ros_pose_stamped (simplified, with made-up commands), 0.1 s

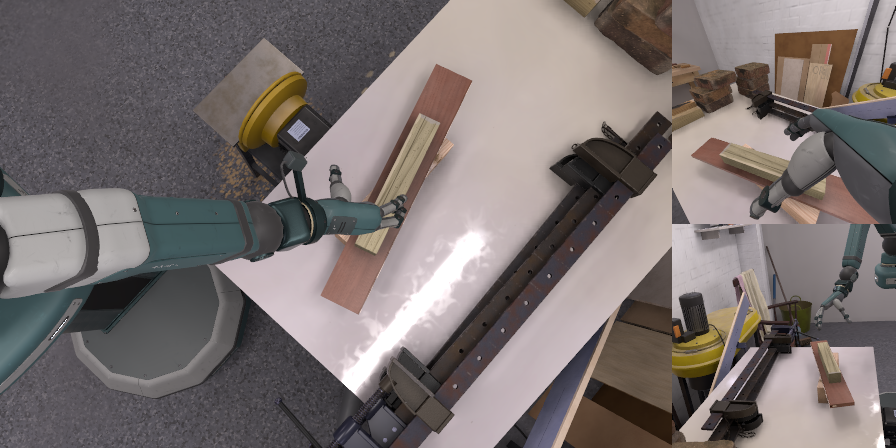R 336 559 1080, -24 63 -74, 96 28 -7, 96, tips 15 -12 123, 21 105 124, 5 106 125. Camera 418 386 1914, -9 11 -99, 74 67 0
pose: {position: {x: 0.3356, y: 0.5591, z: 1.0799}, orientation: {x: -0.568, y: -0.740, z: -0.187, w: 0.307}}
gripper: {position: 0.0960}
thumb: {thumb_x: 0.0151, thumb_y: -0.0119, thumb_z: 0.1231}
index: {index_x: 0.0208, index_y: 0.1054, index_z: 0.1240}
middle: {middle_x: 0.0045, middle_y: 0.1064, middle_z: 0.1255}

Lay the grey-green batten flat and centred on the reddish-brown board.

pose: {position: {x: 0.3330, y: 0.5555, z: 1.0840}, orientation: {x: -0.568, y: -0.740, z: -0.186, w: 0.308}}
thumb: {thumb_x: 0.0151, thumb_y: -0.0121, thumb_z: 0.1234}
index: {index_x: 0.0207, index_y: 0.1056, index_z: 0.1239}
middle: {middle_x: 0.0046, middle_y: 0.1066, middle_z: 0.1254}
